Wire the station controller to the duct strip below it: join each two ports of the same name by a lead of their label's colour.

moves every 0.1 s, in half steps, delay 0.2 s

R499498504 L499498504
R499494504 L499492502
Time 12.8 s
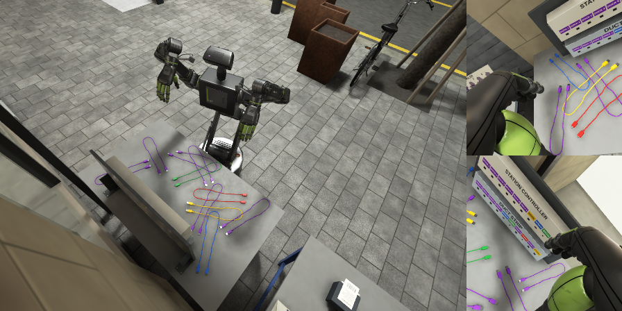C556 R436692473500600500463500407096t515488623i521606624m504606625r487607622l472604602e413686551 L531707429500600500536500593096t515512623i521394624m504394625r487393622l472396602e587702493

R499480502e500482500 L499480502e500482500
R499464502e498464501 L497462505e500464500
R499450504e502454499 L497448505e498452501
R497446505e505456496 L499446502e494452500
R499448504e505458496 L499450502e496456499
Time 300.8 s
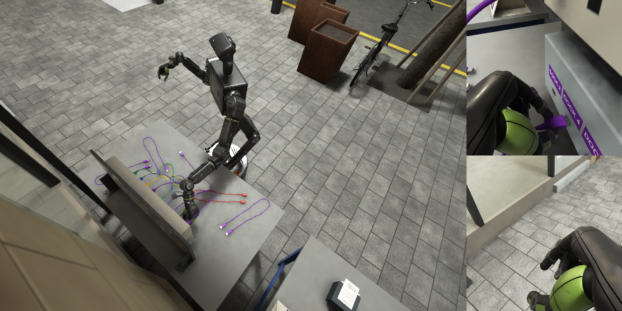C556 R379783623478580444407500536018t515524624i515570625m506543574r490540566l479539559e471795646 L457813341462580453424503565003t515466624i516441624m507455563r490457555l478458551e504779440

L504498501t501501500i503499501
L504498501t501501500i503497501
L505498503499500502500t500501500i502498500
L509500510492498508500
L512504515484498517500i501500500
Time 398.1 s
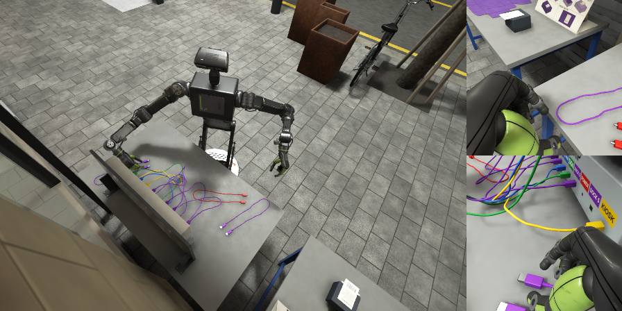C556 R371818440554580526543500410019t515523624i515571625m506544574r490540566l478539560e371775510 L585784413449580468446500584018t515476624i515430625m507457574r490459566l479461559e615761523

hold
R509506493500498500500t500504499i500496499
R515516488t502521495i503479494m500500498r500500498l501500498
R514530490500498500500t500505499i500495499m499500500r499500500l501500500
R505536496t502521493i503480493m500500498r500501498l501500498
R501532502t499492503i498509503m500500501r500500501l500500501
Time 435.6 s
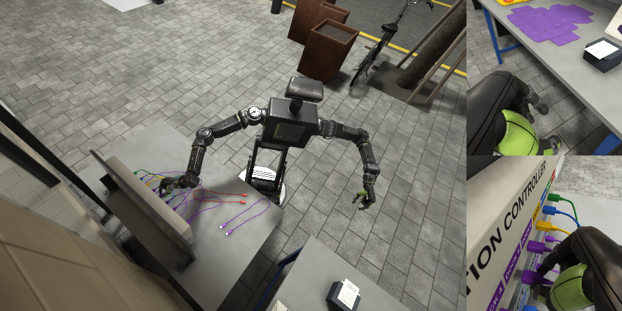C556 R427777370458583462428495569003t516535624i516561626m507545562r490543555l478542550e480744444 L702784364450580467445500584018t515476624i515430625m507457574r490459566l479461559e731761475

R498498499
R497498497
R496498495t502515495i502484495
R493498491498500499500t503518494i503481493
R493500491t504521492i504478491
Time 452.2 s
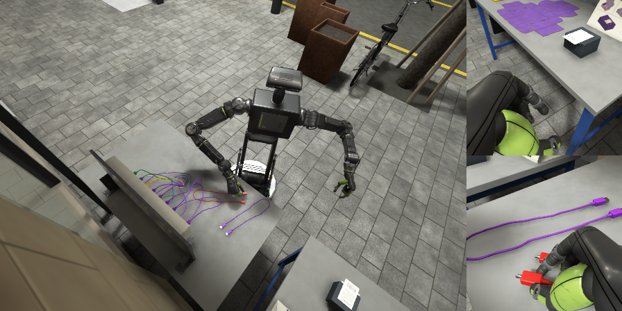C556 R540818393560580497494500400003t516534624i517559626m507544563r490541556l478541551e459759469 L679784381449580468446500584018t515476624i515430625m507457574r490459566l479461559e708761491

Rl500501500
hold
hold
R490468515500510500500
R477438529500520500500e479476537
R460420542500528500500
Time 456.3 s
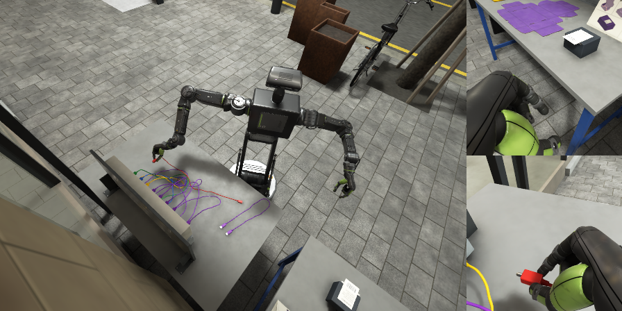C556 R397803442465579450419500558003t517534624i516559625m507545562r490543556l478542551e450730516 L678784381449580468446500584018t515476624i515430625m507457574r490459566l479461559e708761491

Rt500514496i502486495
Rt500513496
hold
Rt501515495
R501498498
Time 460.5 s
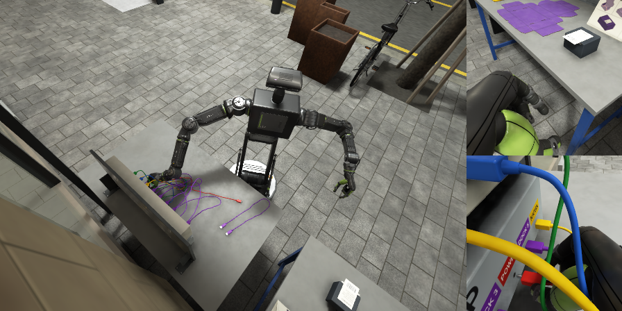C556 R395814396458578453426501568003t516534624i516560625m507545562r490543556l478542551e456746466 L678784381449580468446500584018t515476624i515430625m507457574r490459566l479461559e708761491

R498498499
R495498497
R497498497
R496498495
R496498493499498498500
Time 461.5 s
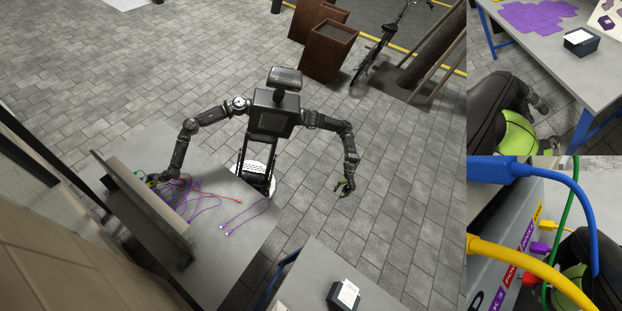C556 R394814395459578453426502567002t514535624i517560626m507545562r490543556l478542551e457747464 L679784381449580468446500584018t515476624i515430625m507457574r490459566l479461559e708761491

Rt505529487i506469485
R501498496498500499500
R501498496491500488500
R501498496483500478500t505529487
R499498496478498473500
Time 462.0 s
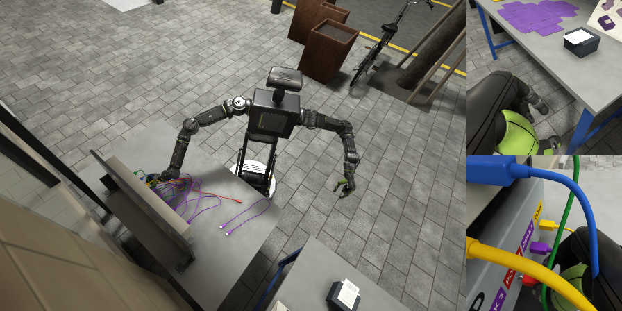C556 R394814395459578452426503568002t513536624i516560626m507545562r490543556l478542551e457747465 L679784381449580468446500584018t515476624i515430625m507457574r490459566l479461559e708761491

R498498494479498475500
R500498492494498493500
R503498489512498513500
R505498486520498526500
R504498484522498527500
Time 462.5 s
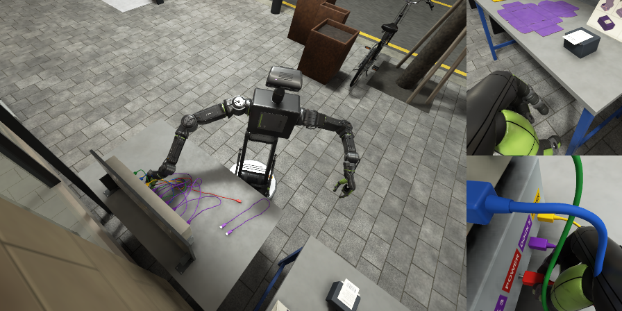C556 R394815395469578445427518567002t514536624i516560626m507545562r490543556l478542551e455746468 L678784382449580467446500584018t515476624i515430625m507457574r490459566l479461559e708761491

R504498484520500526500
R503500482516500520500e524508460
R500500485504498505500
R498500486491498490500
R499500488489498489500
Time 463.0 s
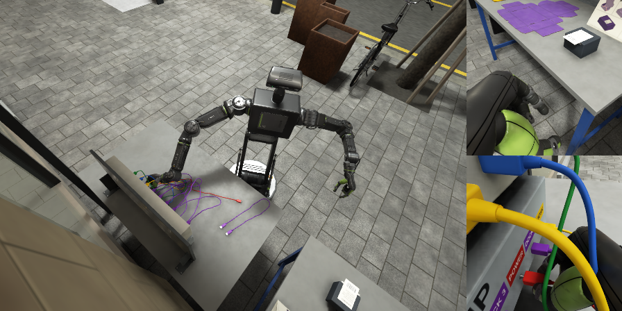C556 R394814394454578457427495568002t513536624i515560626m507545562r490543556l478542551e459748461 L679784381449580468446500584018t515476624i515430625m507457574r490459566l479461559e708761491

R499500488
hold
hold
R502496483503498495500
R503492482506498492500
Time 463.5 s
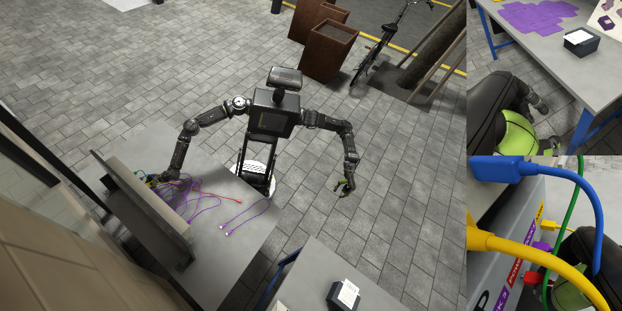C556 R394814394458578454427501568002t513536623i515560626m507545562r490543556l478542551e458747463 L679784382449580467446500584018t515476624i515430625m507457574r490459566l479461559e708761491

R503492482
hold
hold
R501496481500496494500
R500496477502496491500
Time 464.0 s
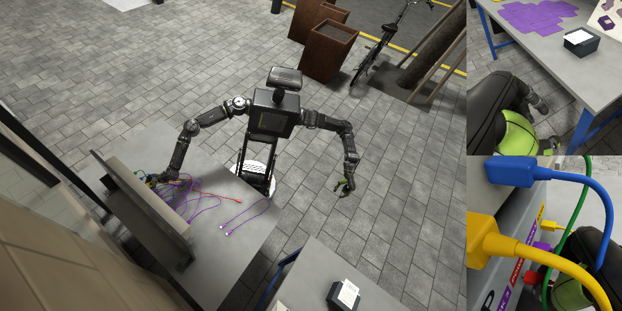C556 R394813393460581456427501568002t513536624i515560626m507545562r490543556l478542551e459747461 L679784381449580467446500584018t515476624i515430625m507457574r490459566l479461559e708761491

R502496477
hold
hold
R502498477498496494500
R501498473
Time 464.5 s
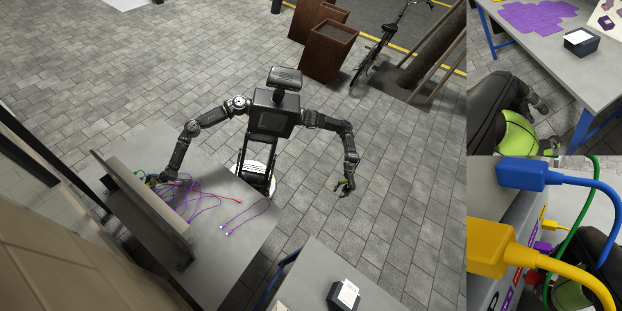C556 R394813393463583458427502568001t512537623i515561626m507545562r490543556l478542551e460747460 L679784382449580467446500584018t515476624i515430625m507457574r490459566l479461559e708761491

R501498473
R502500477497496497500
R502500477
hold
hold
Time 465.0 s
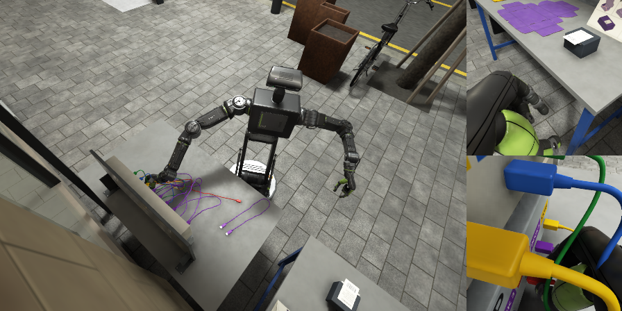C556 R393813392465584458427504568001t510538623i515562626m507545562r490543556l478542551e461747458 L679784382449580467446500584018t515476624i515430625m507457574r490459566l479461559e708761491

R501500489
R500498500t508519492i505474489m500500502r500499502l500499501
R498498501t506504499i502490496m500499507r500498507l501498505
R500498500t504493501i500501499m500499507r500498506
R505500503499496502500t505493501i500503499m499499509r500499508
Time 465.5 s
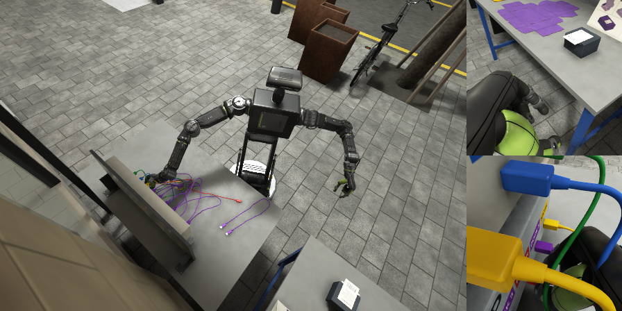C556 R393813393466584457426505568002t511536623i515561626m507545565r490542558l478541552e459746460 L679784381449580467446500584018t515476624i515430625m507457574r490459566l479461559e708761492

R505504509498496507500t504492501i500502500l500500502
R507506517496496509500t502494501i500501500m500499504r500499503l500500502
R508506521496496507500m500500502r500500501
R508506523496496507500i500499500l500500502
R507506519498496507500
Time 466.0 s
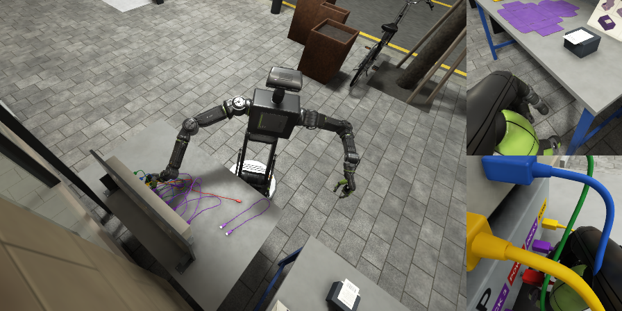C556 R394814395463581454424502565012t516527625i515565625m506543574r490540566l478540557e456746466 L679784381449580468446500584018t515476624i515430625m507457574r490459566l479461559e708761491

R505504511499498504500
Rt499501500
R501498502l501499501
Rt499502500
hold
R504492499t499501500
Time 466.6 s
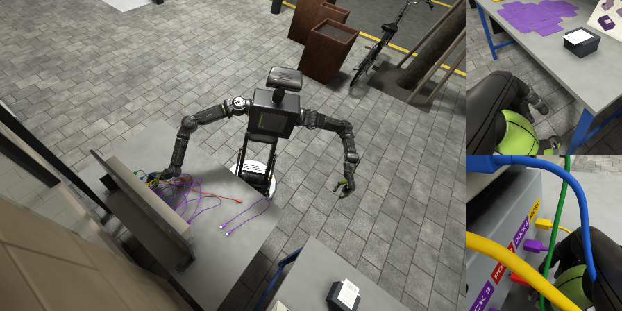C556 R395815398461579453423500564011t516528625i515564625m506543574r490540566l478539559e455746469 L678784381449580468446500584018t515476624i515430625m507457574r490459566l479461559e708761491

R507486496t499506500i500495500
hold
Rt500506500i500495500
Rt501505500i501495500
Rt502513496i502487496m500500499r500500499l500500499
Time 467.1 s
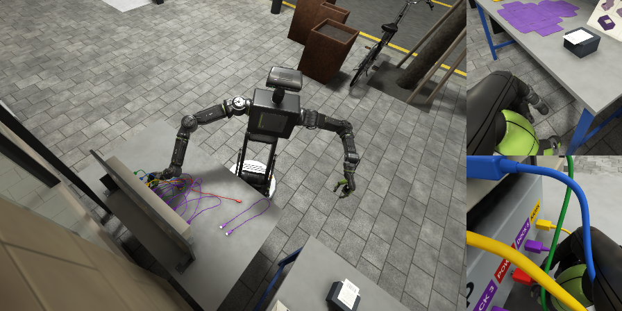C556 R396814397461579453423500564002t515534625i516560626m506543574r490540566l479539560e455745469 L678784381449580468446500584018t515476624i515430625m507457574r490459566l479461559e708761491

Rt500503500i500497500m500500501r500500501l501500500
Rt501511496i502489496m500500498r500500498l500500499
Rt502518493i503483493m500500497r500500497l500500497
R500496500t502518493l501500497
Rt501514495i502486495m500500497r500500497
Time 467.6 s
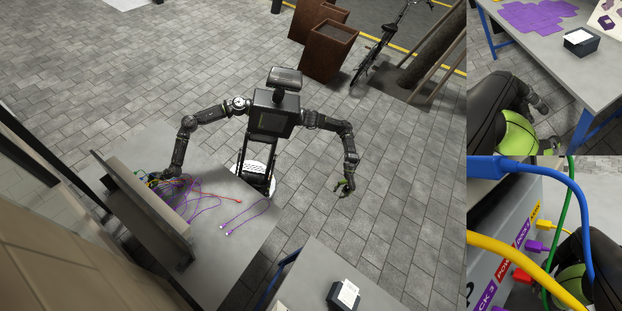C556 R396814397461579453423500564000t515538624i516555625m506543573r490540565l479539559e455745469 L678784381449580468446500584018t515476624i515430625m507457574r490459566l479461559e708761491

Rt501513495i502487495m500500497r500500497l501501498
R499498496t501512496i502489496m500500497l500500498
R495498491t501510497i502490497m500500497r500500497l500500498
R496498487t501509497i501492497m500500497r500501497l500500498
R495498483t502507498i501492497m500500497l500501498
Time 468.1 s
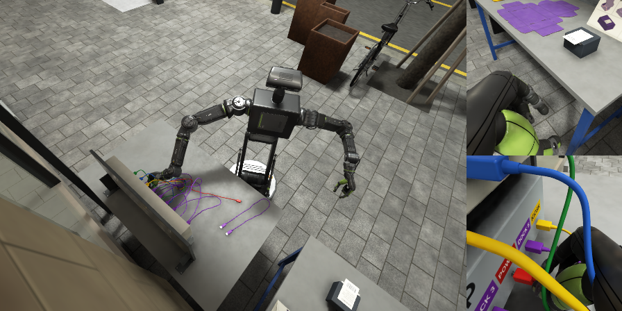C556 R396814396461579453423500564000t514539624i516555625m506544568r490540560l479539554e455746468 L679784381449580468446500584018t515476624i515430625m507457574r490459566l479461559e708761491

R494500479t503506499i501493498m500500497
R493500475498498501500t503505499i501494498r500501499l500501499e510500476
R494502477t503506499i501493498l500501500
Rt503505499i501493498m500500501r500501500
Rt503503499i501494498m500500502r500500501l500500501
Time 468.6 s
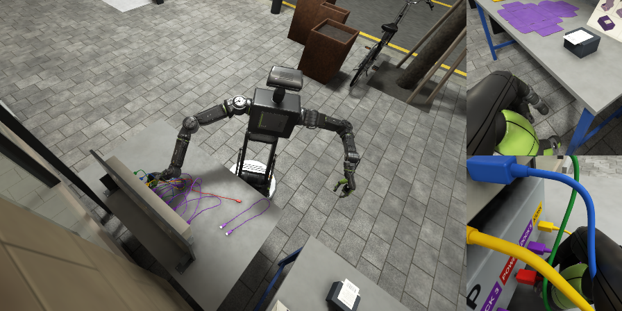C556 R395813396460579454424499565000t512540624i516557626m506544565r490541558l478541552e457745466 L679784382449580467446500584018t515476624i515430625m507457574r490459566l479461559e708761491

Ri501495499m500500503r500500502l500499502
Rt503501500i501496499m500500503r500499503l501499502
R496508476t503503500i501494499m500500503l501499502
R496512476t502504499i501493498m500500501
Rt502503499
Ri501493498
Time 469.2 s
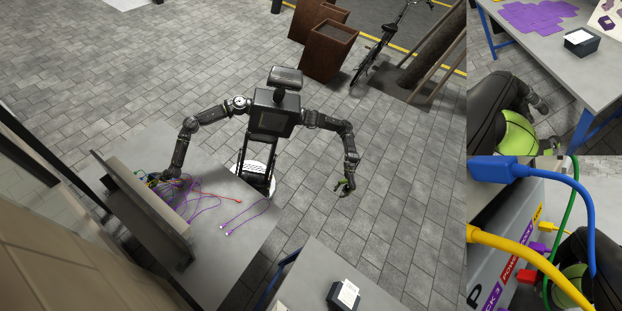C556 R395813396460579454424499565000t513540624i516558626m506544569r490541561l479540555e457746465 L679784382449580467446500584018t515476624i515430625m507457574r490459566l479461559e708761491

Rt502502500i501494499m500500501
Rt502501500r499500501l500500501
Ri501494499m500500502
Rt501501500r500500502l500500502
hold
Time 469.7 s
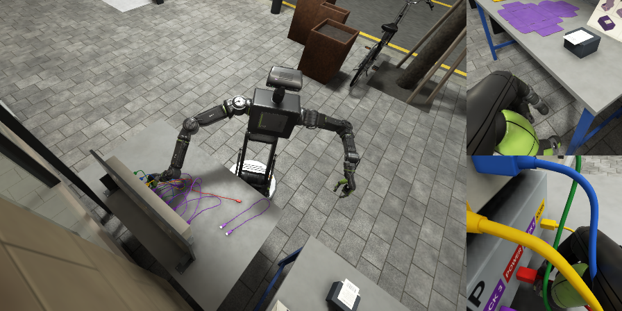C556 R395814395460579454424499565000t514540624i515559627m506544570r490541562l479540556e457746464 L679784382449580467446500584018t515476624i515430625m507457574r490459566l479461559e708761491

R499500490t501499500i501496499m500500501
R499498498t501491500i500503499m500500502r500500502l500500501
R498498501t501485500i500509499l500500502
R501498502t500485500i499511499m500500502r500500502
R499488519t500487500i500511499m500500502r500500502
R500478544t500491500l500499501
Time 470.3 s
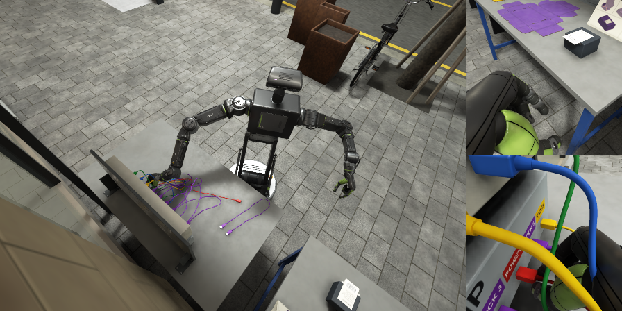C556 R395814394461579453423500564008t515531624i515563626m506544572r490541565l478540558e456745466 L679784381449580468446500584018t515476624i515430625m507457574r490459566l479461559e708761491

R497468573i500501500
R497462594
R501462608500496500500t500499500
R509464608500492500500t500501500l501500500
R520466604500488500500t500503500
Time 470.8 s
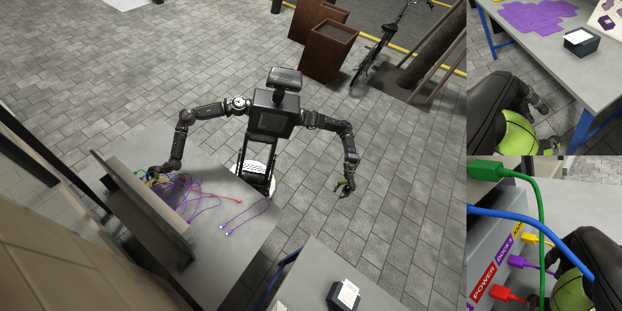C556 R395808411461579452423500563023t515520624i515571625m507544574r490541566l478539560e449738488 L678784381449580468446500584018t515476624i515430625m507457574r490459566l479461559e708761491

R533466599500484500500t500504500
R547468589499476498500
R560470577499468498500e527468619
R566472561502462499500e533474613
R568476545502462499500e537476596
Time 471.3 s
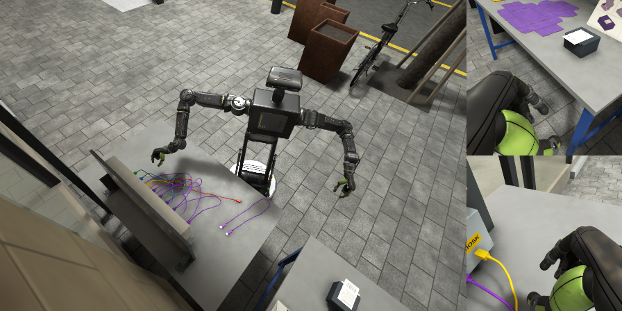C556 R403799437469579447414500550019t515523624i515570625m507544574r490541566l479539560e451729520 L678784381449580468446500584018t515476624i515430625m507457574r490459566l479461559e708761491

R568478529499462498500e535470575
R567484519500462500500e535478559
R565484509500460500500
R561486502500462500500
R557484495499462498500
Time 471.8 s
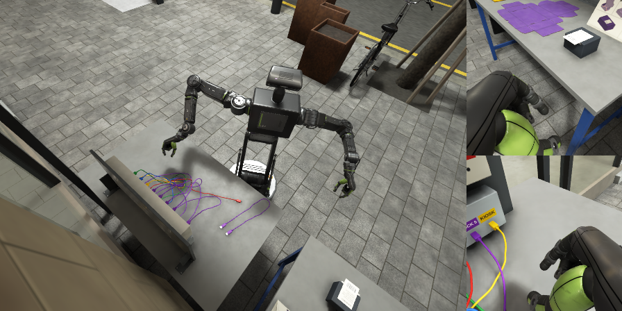C556 R420794446487579440402499521018t515524624i515570625m507544574r490541566l479539560e459724537 L679784381449580467446500584018t515476624i515430625m507457574r490459566l479461559e708761491

R555490489499462498500
R556492485500462500500
R557492480500462500500
R558494478500462500500
R562494475499462498500
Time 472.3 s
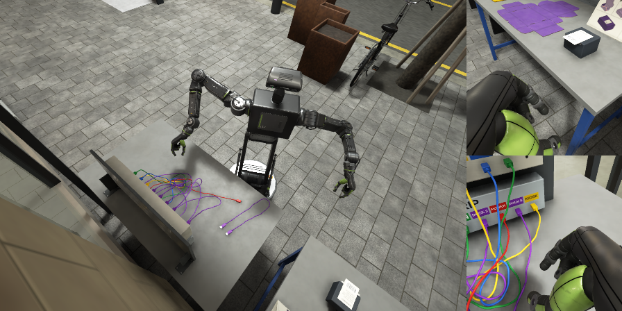C556 R437791445508579440401500486018t515524624i515570625m507544574r490541566l479539560e465719544 L679784381449580467446500584018t515476624i515430625m507457574r490459566l479461559e708761491

R566494469500462500500
R571494464500462500500
R574496459500462500500
R573500457500462500500
R574502453500462500500
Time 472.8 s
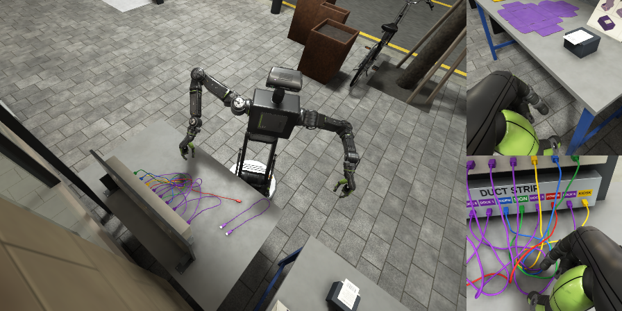C556 R457789437530580448414500449018t515524624i515570625m507544574r490541566l479539560e462715540 L679784382449580467446500584018t515476624i515430625m507457574r490459566l479461559e708761491

R577504448499462498500
R580506443499462498500
R583508438500464500500
R586512435500466500500
R583516434500468500500
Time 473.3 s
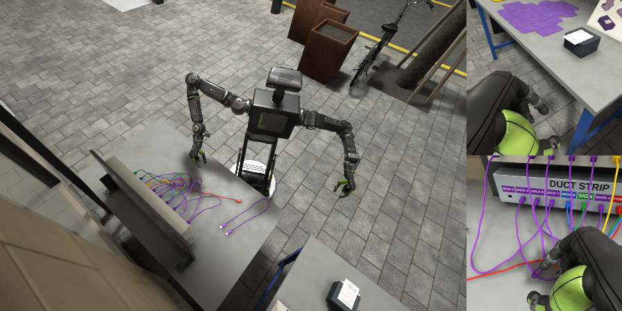C556 R478791424547580462437500422018t515524624i515570625m507544574r490541566l479539560e454718524 L679784381449580467446500584018t515476624i515430625m507457574r490459566l479461559e708761491

R583522434500470500500
R583524434500470500500
R580528435500472500500
R576532438498474501500e505578414
R571534443498480501500
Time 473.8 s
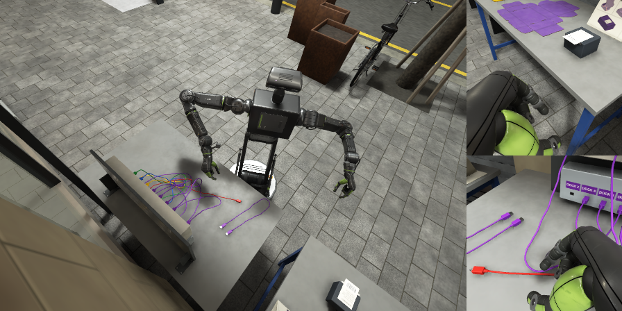C556 R499796408555580476459501409018t515524624i515570625m507544574r490541566l479539560e449734506 L679784381449580468446500584018t515476624i515430625m507457574r490459566l479461559e708761491

R565536449498486501500
R559540457500492500500
R553540465
R546540471
R539538475
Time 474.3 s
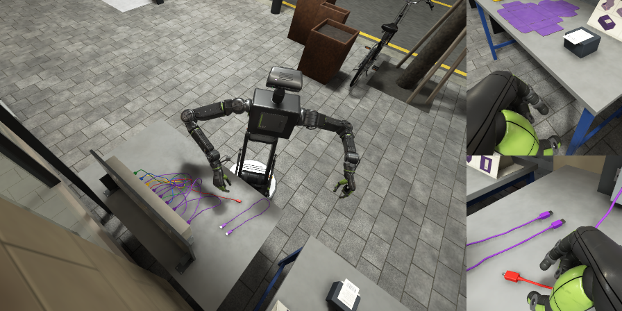C556 R518806393559580486476500403018t515524624i515570625m507544574r490541566l479539560e452753485 L679784381449580468446500584018t515476624i515430625m507457574r490459566l479461559e708761491

R532534479
R526530482
R518520489
hold
hold
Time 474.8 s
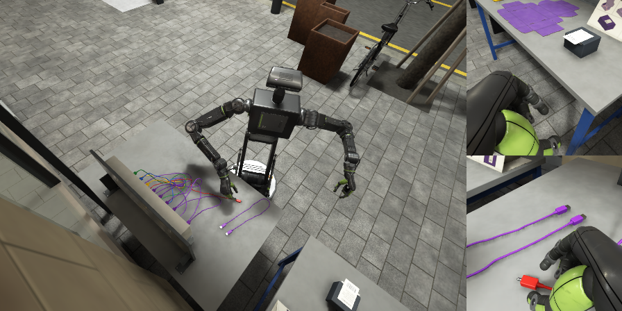C556 R529816386559580486476501403018t515524624i515570625m507544574r490541566l479539560e459765476 L679784381449580468446500584018t515476624i515430625m507457574r490459566l479461559e708761491

R499498502
hold
hold
R498498501
R498498501500498500500
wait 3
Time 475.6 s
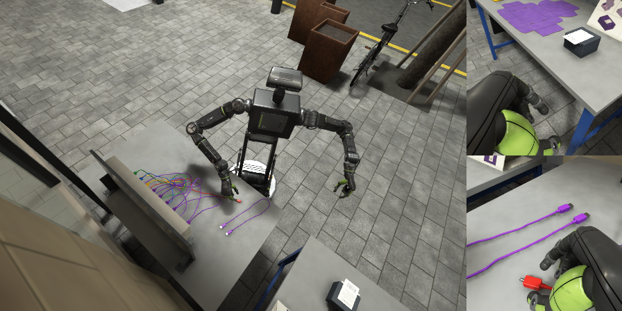C556 R529817386559580486476500403018t515524624i515570625m507544574r490541566l479539560e460766475 L679784381449580468446500584018t515476624i515430625m507457574r490459566l479461559e708761491

R503508495500502500500i500499500
R506520486t501513497i502487497m500500499r500500499l500500499
R505532488t500504500i500496500m499500500r500499500l500501500
R501538496t501516496i502484496m500500499r500500499l500500499
R499534502t500496501i499504501m500500501r499500500l500500501
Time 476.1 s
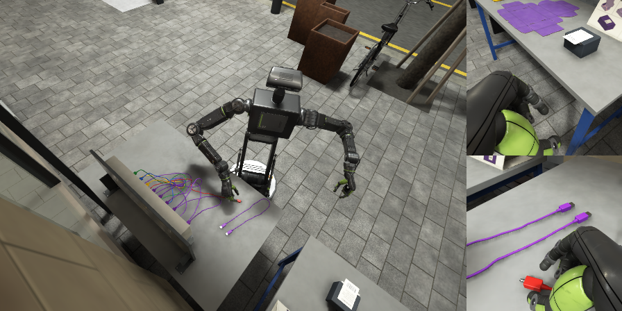C556 R530820384558580486476501403010t516529623i516564624m507544574r490541566l479539559e462769474 L679784381449580468446500584018t515476624i515430625m507457574r490459566l479461559e708761491

R499522502i499504501
R499512502t499492502i498509502r500500501
hold
R499500502500502500500t499498501
Ri499503501l500500499
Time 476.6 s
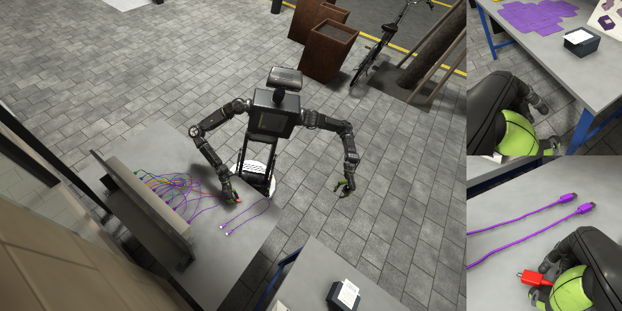C556 R531826383559580486476500403011t516528624i516564625m506544574r490540566l479539560e463771474 L679784381449580468446500584018t515476624i515430625m507457574r490459566l479461559e708761491

Ri499503501
Rt499505500i500497500
Ri500495500
Rt499506500
R498502501t499505500i500495500
Rt499505500i500495500
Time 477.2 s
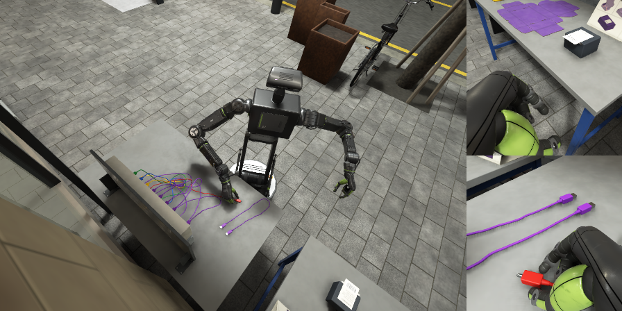C556 R531826384558580485475500403009t516530625i515564625m506544574r490540566l478539559e464771474 L679784381449580468446500584018t515476624i515430625m507457574r490459566l479461559e708761491

Rt499501500i501494500
Rt500512496i502489496m500500499r500500498
Rt502523491i504479491m500500497r500500497l501500497
Rt503533485i506471485
Rt502531486i505472486m500500497r500500497
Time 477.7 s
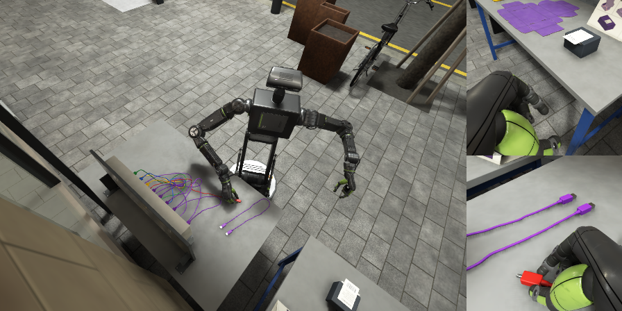C556 R531826383559580485475500403004t516533625i516559626m506544574r490540566l478539559e464771474 L679784381449580468446500584018t515476624i515430625m507457574r490459566l479461559e708761491

Rt502531486i505471486m500500497r500500497l501501497
Rm500500497
Rm500500497r500500497
Ri505471485m500500497r500500497l500500498
R497498503
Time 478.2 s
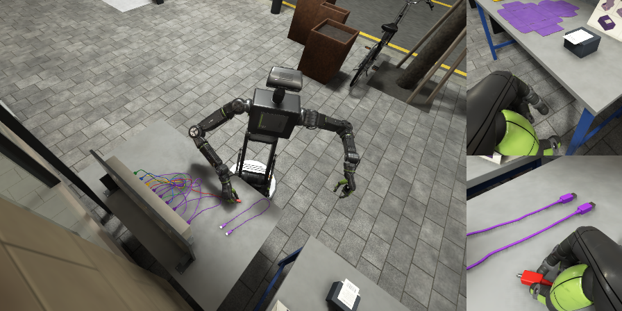C556 R531826383559580485475500403002t516535624i516559625m507544569r490540561l479540554e464771474 L679784381449580468446500584018t515476624i515430625m507457574r490459566l479461559e708761491

R497492503m500500497r500501497l500500498
R496484501t502527488i504473487m500500497l500501498
R492468500t502519493i503481492
R486456502t501514495i501486495m500500497r499501498
R482448503m500501498l500501499e479462500
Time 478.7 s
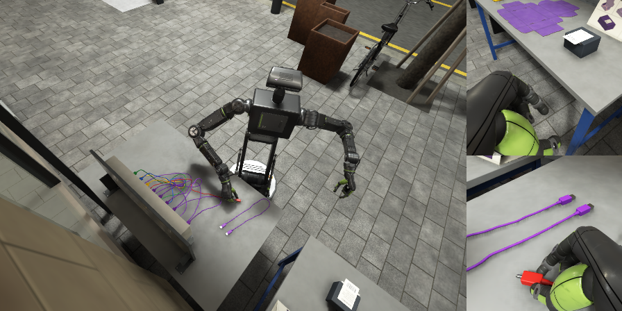C556 R530823384558580485475500403002t515535624i517559626m507544564r491541557l479541551e462770474 L679784381449580468446500584018t515476624i515430625m507457574r490459566l479461559e708761491

R482450503t502514496r499501499
R486468502r500502499
hold
hold
hold
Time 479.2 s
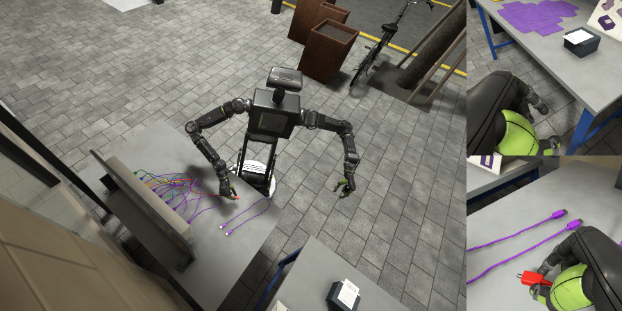C556 R526814384558580485475500403004t516534625i516560625m507545562r490543555l478542550e459763475 L679784381449580468446500584018t515476624i515430625m507457574r490459566l479461559e708761491

R501482533500502500500
R502468566500504500500
R496460590500506500500
R486460601500508500500t502518493i503483493
R465466601500510500500t503521492i504480492
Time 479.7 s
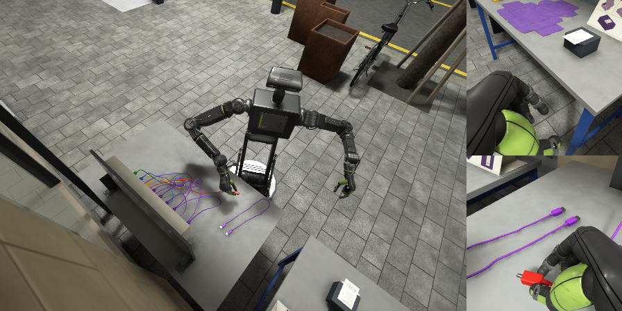C556 R526809395558580483472500404004t516534625i516560625m507545562r490543555l478542550e455760484 L679784381449580468446500584018t515476624i515430625m507457574r490459566l479461559e708761491

R445476594500508500500t503524490i504477490
R425488583499508498500t503527489i504474488
R412496572501508498500t503529487i502471486
R408502565502508499500t506530486i501470484
R405506561500510500500t507523491i501476489
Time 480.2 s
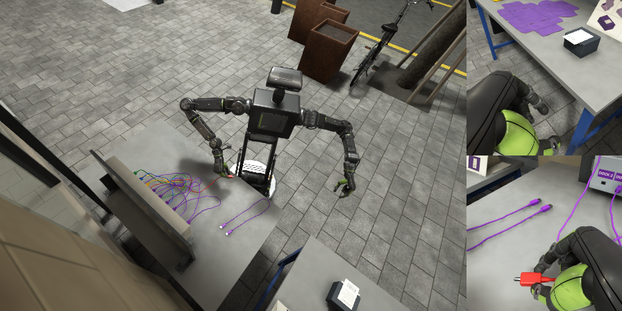C556 R511803418556580478464500407002t514535624i519559626m507545563r490543555l478542550e449735506 L679784381449580468446500584018t515476624i515430625m507457574r490459566l479461559e708761491

R405508561500510500500t507514495i501485494
R405506561502512499500t505514496i501486495
R411504562502516499500
R416504563502520499500t501514495
R418502564500526500500
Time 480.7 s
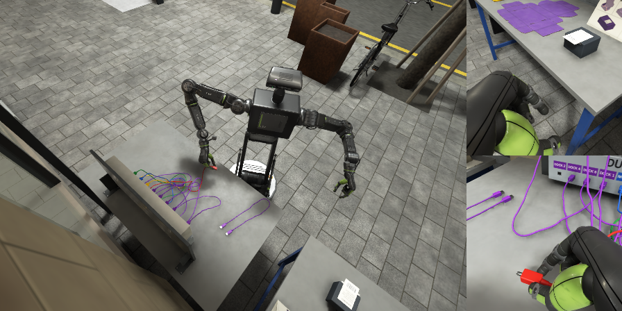C556 R488805433554580473456500410003t518534625i516560625m507545562r490543555l478542550e452719519 L679784381449580468446500584018t515476624i515430625m507457574r490459566l479461559e708761491

R419498566500532500500
R418496564500536500500
R421492559500536500500
R425490552500538500500
R426486547500538500500e538490539
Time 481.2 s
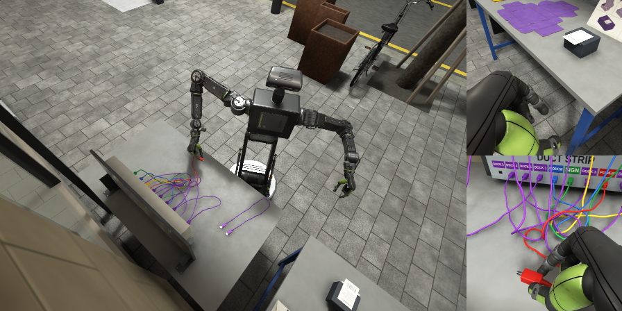C556 R466804450545580459433500426003t518534624i516560625m507545562r490543555l478542550e464720544 L679784382449580467446500584018t515476624i515430625m507457574r490459566l479461559e708761491

R424484540500538500500e531490531
R424480533500538500500t499514495e521484517
R426480526500540500500
R429478520500540500500
R433478512500540500500
